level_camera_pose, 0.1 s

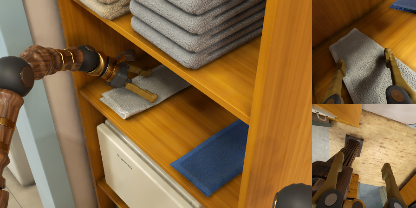R 172 737 359, 0 100 0, 63 0 -77, 100. L -50 875 1034, 81 58 12, 15 -1 -99, 100. Camera 2137, -2 68 74, 100 4 0
R543684340500600500563500423100 L488719509581558512515499401100

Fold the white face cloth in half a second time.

L489719508579558522528499404100
